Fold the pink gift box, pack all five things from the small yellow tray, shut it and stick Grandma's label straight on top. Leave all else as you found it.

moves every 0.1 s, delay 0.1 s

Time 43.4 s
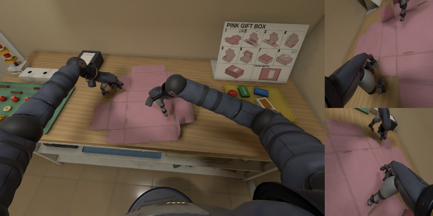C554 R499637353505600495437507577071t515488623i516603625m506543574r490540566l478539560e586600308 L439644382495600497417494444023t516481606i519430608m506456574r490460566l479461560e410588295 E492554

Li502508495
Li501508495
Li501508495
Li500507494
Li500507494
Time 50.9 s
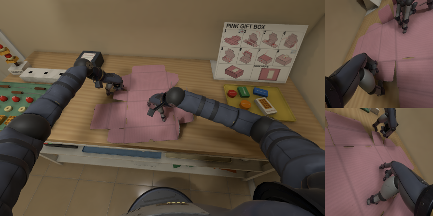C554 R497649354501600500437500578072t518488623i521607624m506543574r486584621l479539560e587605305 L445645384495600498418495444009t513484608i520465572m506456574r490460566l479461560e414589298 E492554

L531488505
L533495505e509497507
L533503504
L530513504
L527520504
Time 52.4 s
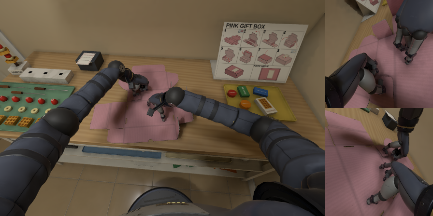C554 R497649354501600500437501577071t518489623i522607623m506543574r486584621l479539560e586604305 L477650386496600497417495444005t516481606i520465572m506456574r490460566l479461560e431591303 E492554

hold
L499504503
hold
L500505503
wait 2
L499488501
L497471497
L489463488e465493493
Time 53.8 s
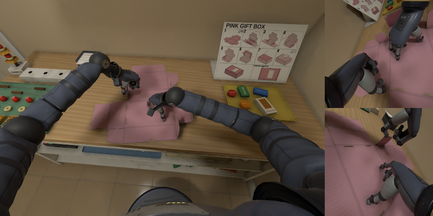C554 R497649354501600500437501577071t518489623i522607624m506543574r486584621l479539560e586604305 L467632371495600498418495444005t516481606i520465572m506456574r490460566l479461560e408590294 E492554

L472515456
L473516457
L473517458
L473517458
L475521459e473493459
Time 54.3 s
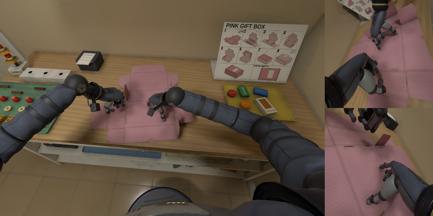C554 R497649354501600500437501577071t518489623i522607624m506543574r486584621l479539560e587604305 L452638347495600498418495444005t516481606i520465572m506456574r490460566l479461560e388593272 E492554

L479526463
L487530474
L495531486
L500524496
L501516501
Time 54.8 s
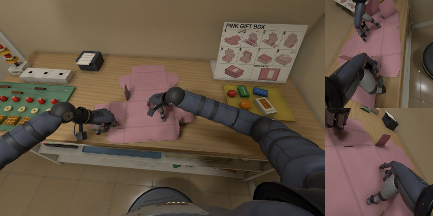C554 R497649354501600500437501577071t518489623i522607624m506543574r486584621l479539560e587605305 L444651329496600498418495444005t516481606i520465572m506456574r490460566l479461560e379592256 E492554

L502508503
L503507502
L506507503
L508506503
L508506503
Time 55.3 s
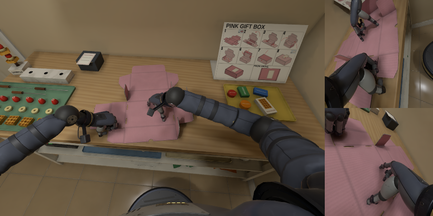C553 R497649354501600500437501577071t518489623i521607623m506543574r486584621l479539560e586605306 L445654329495600498418495444005t515481606i520465572m506456574r490460566l479461560e380594256 E492554

L508506502
L507506502
hold
hold
hold
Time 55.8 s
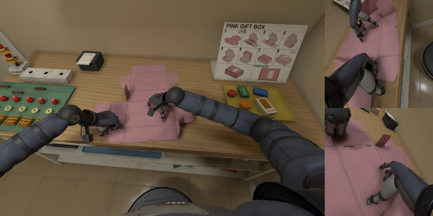C553 R497649354501600500437501578071t518489623i521607623m506543574r486584621l479539560e587605306 L447653330495600498417494444008t513483607i520465572m506456574r490460566l479461560e381595257 E492554

L505505502
L505504502
L505501503
L505498503
L506494503
L507490503
L509487503
L511485503
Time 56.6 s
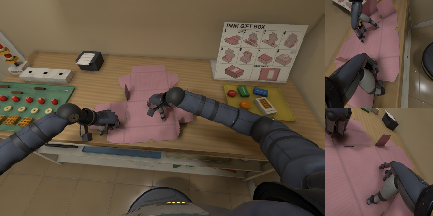C554 R497649354501600500437500577071t518489623i521607624m506543574r486584621l479539560e587604305 L447651329495600498417494444009t513484608i520465572m506456574r490460566l479461560e381594257 E492554

L516482503
L522480504
L527482505
L530486505
L526489505
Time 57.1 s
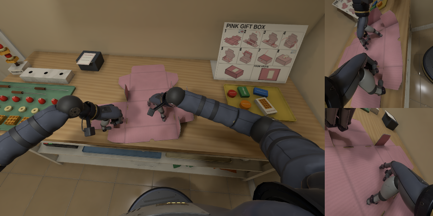C554 R497649354501600500437500578071t518489623i521607624m506543574r486586621l479539560e587605305 L455641330496600497417495444006t515482607i520465572m506456574r490460566l479461560e383594262 E492554

L526494504
L526502504
L525510505
L523514505
L521515504
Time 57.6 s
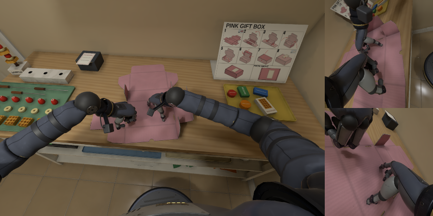C554 R497649354501600500437500578071t519489623i521607624m506543574r486586621l479539560e586605305 L469639331496600497417495444006t516481606i520465572m506456574r490460566l479461560e390598270 E492554

L518516503
L516518504
L513521504
L510521503
L505514502
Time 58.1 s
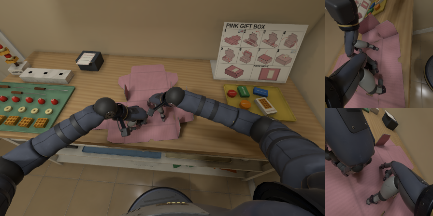C554 R497649354501600500437500578071t519489623i521607624m506543574r486586621l479539560e586605305 L479648332495600497417495444006t516481606i520465572m506456574r490460566l479461560e398604273 E492554

hold
L499502503
hold
L499499502
L495488502
L488477502
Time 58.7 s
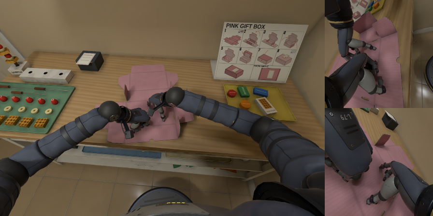C554 R497649354501600500437500578071t519489623i521607624m506543574r486586621l479539560e586605305 L481651332496600497417495444006t516481606i520465572m506456574r490460566l479461560e399606273 E492554

L477475501
L466478500
L458486499
L454494499
L453501499
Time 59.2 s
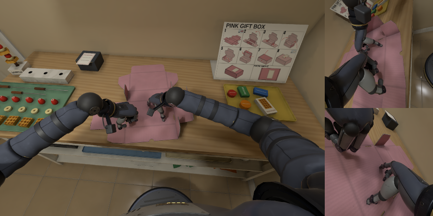C554 R497649354501600500437500578071t519489623i521607624m506543574r486586621l479539560e586604305 L467639331496600498417495444005t516481606i520465572m506456574r490460566l479461560e389598268 E492554

L454506499e476481476
L460519499
L468531500
L482533501
L493529502
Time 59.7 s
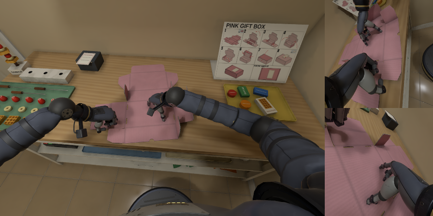C554 R497649354501600500437500578071t519489623i521607624m506543574r486586621l479539560e587604305 L445645329496600497417495444005t516481606i520465572m506456574r490460566l479461560e378591256 E492554

L500521502
L501514502
L502507503
L504507503
L506507503
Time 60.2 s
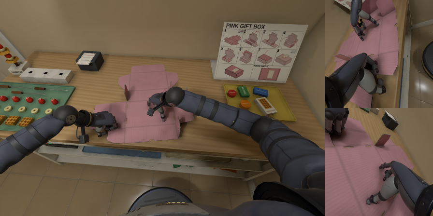C553 R497649355501600500437501578071t519489623i521607623m506543574r486586621l479539560e586604306 L444654329495600498418495444005t516481606i520465572m506456574r490460566l479461560e380593256 E492554

L507506502
L508506502
L508506502
hold
hold
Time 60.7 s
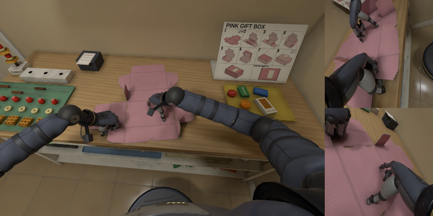C554 R497649354501600500437501578071t519489623i521607624m506543574r486586621l479539560e586604305 L447654330495600498418495444005t515481606i520465572m506456574r490460566l479461560e381595257 E492554

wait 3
L501505501
hold
L501503501
L501501501
L500497502
L500493502
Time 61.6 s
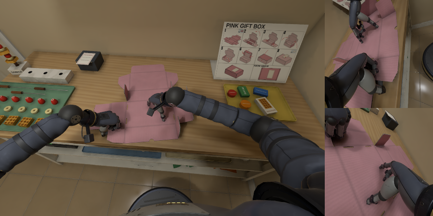C554 R497649354501600500437501578071t519489623i521607624m506543574r486586621l479539560e586604305 L448653329495600497417495444005t516481606i520465572m506456574r490460566l479461560e381595257 E492554

L502490503
L504489503
L506487503
L510483503
L515480504
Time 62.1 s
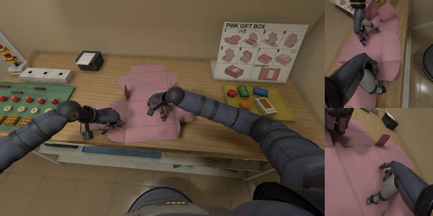C554 R497649354501600500437501578071t519489623i521607624m506543574r486586621l479539560e586604305 L450646329496600497417495444005t516481606i520465572m506456574r490460566l479461560e381594258 E492554

L519482504
L522485504
L525490504
L526495505
L526502505
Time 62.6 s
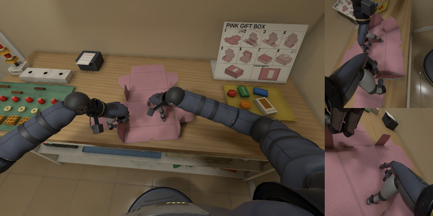C554 R497649354501600500437501578071t519489623i521607624m506543574r486586621l479539560e587604305 L462638330496600497418495444006t516481607i520465572m506456574r490460566l479461560e385595265 E492554

L526509504
L523514504
L521516504
L519517504
L517519504
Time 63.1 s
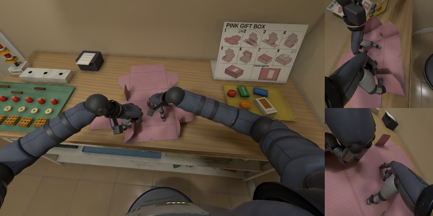C554 R497649354501600500437501578071t519489623i521607624m506543574r486586621l479539560e586604305 L475643331496600497417495444006t516481606i520465572m506456574r490460566l479461560e394601272 E492554

L513522503
L510521503
L505514503
hold
hold
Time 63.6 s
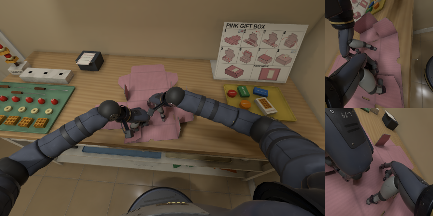C554 R497649354501600500437501578071t519489623i521607624m506543574r486586621l479539560e586604305 L481651332496600497417495444006t516481606i520465572m506456574r490460566l479461560e399606273 E492554

R502520498 L500490502
R502522497496500498500 L499477501500498500500
R502522497 L497473496500492500500
Rt494500500i499495502r503492501 L497479489499487500500
Rt492505501r504492501 L497490486499485500500
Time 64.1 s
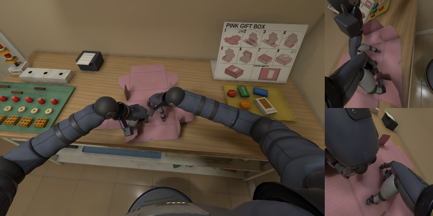C554 R497649354500600500437500578072t519488623i521606624m506543574r486585621l479539560e587605305 L481641330496600497422495437005t516481606i520465572m506456574r490460566l479461560e398604274 E492554

Ri499495502r505492501 L496500485499484500500
Rt491505500r505492501 L496506485499484500500e497507486
Rt491505500i500497501r504492500 L496510485500484500500
Ri501499500r502492500 L496517486500484500500
L496523488500484500500
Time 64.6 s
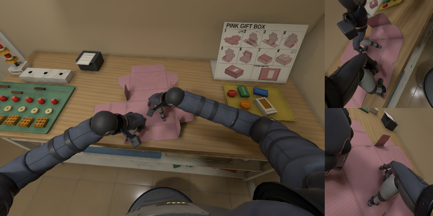C554 R497649355500600501437499578072t514487622i520604625m506543574r490581621l479539560e586605305 L479642320497600496444495417005t516480606i520465572m506456574r490460566l479461560e397607267 E492554

L497527494499488500500
L498528499499493500500
L499521502500497500500
L500513503
L500507505
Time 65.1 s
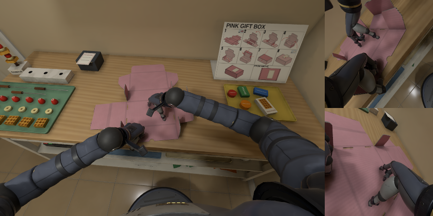C554 R497649355500600501437499578071t513487622i520603625m506543574r490580621l479539560e586605305 L478654317498600496458495409005t516481606i520465572m506456574r490460566l479461560e399613258 E492554

L499506507
L499506509
L499506509
L499506509
L498506509
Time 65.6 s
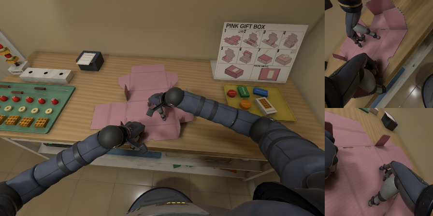C553 R497649355500600501437499578071t512488622i520604625m506543574r490580621l479539560e586605305 L478654319498600495458495409005t517481606i520465572m506456574r490460566l479461560e399613259 E492554

L498505507
L498504506
L499501506
L499497506
L499492507500500500500
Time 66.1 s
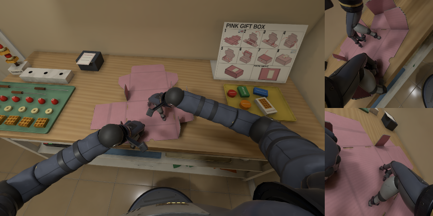C554 R497649355500600501437499578071t512487622i520604625m506543574r490580621l479539560e586605305 L478653320498600495458495409007t518482607i520465572m506456574r490460566l479461560e399613260 E492554

L498488507
L498486509
L499484512
L500484513
L499484514
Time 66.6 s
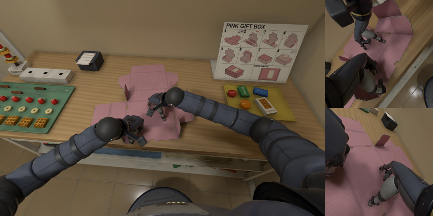C554 R497649354500600501437499578071t512487622i520603625m506543574r490580621l479539560e586605305 L478646323498600496458495409006t516481606i520465572m506456574r490460566l479461560e399612263 E492554

L498484517
L498486519
L498489521
L498491522
L498493523e503492514
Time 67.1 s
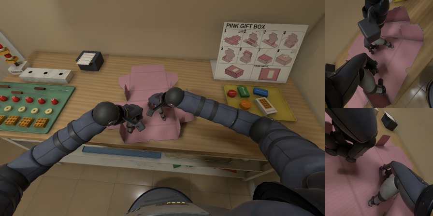C554 R497649355500600501437499578071t512487622i520603625m506543574r490580621l479539560e586605305 L477638331498600495458495409006t516481606i520465572m506456574r490460566l479461560e401609270 E492554

L498496522e503493513
L499499515
hold
hold
hold
hold
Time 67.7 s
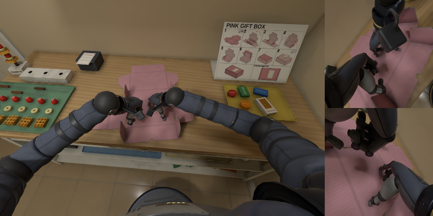C554 R497649355500600501437499578071t512487622i520603625m506543574r490580621l479539560e586605305 L476635338498600495458495409006t516481606i520465572m506456574r490460566l479461560e402606275 E492554

hold
L500501502
hold
L500501503
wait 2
L501489498
L501479492
L502488484
L502505476
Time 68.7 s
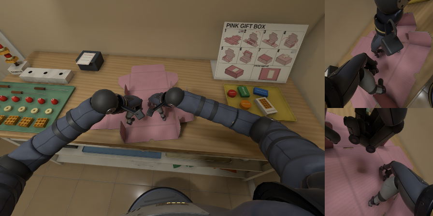C554 R497649354500600501437499578071t512487622i520603625m506543574r490579621l479539560e586605305 L477630335498600496458495409006t516481606i520465572m506456574r490460566l479461560e401605276 E492554

L502522472
L503533473
L503538476
L503538479
L501534488
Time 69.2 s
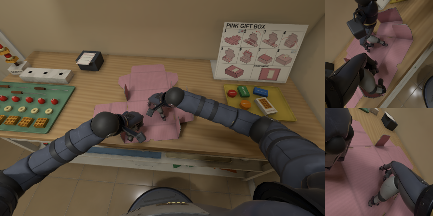C554 R497649355500600501437499578071t512487622i520603625m506543574r490580621l479539560e587605305 L478641321498600496458495409006t516481606i520465572m506456574r490460566l479461560e399610265 E492554

L500528498
L500520503
L500513504
L500507505
L499505507
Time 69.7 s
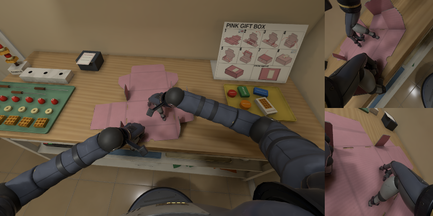C554 R497649355500600501437499578071t512487622i520603625m506543574r490580621l479539560e586605305 L478653317498600496458495409005t516481606i520465572m506456574r490460566l479461560e399614258 E492554

L499505509
L499505509e499498504
L498505508
L498504508
L498504507
